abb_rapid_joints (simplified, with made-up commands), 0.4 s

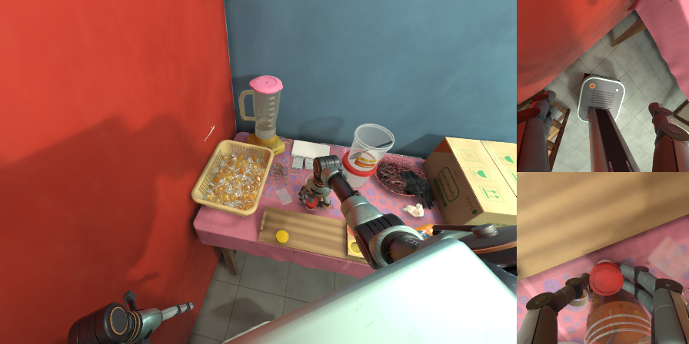R joints 19 20 54 19 -75 -49, 491 -415 44, 1 0 -100, 79 61 1, 40, tips 0 -25 145, 12 31 146, -12 33 146. L joints -29 -5 124 7 -92 98, 271 181 130, 6 -19 -98, 17 -97 20, 126, tips 0 75 145, 12 -74 147, -12 -74 147. Torso joints 858. Base. Camera 118 -26 863, 58 -23 -78, -37 -93 0
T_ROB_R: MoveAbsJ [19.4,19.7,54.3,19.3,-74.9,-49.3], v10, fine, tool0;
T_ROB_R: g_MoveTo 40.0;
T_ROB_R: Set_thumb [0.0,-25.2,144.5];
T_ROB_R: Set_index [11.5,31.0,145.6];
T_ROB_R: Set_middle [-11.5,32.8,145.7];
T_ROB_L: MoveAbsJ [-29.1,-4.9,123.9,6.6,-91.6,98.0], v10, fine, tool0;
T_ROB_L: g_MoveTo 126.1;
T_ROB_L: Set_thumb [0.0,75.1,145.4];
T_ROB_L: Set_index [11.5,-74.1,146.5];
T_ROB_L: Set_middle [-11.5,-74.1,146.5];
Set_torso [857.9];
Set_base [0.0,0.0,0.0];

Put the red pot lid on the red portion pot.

T_ROB_R: MoveAbsJ [18.5,19.9,56.4,19.5,-76.6,-48.7], v30, fine, tool0;
T_ROB_R: g_MoveTo 26.0;
T_ROB_R: Set_thumb [0.0,-17.1,142.5];
T_ROB_R: Set_index [11.5,25.0,144.7];
T_ROB_R: Set_middle [-11.5,26.9,144.7];
T_ROB_L: MoveAbsJ [-29.1,-4.9,124.1,6.5,-91.8,98.0], v10, fine, tool0;
Set_base [0.1,-0.1,0.0];
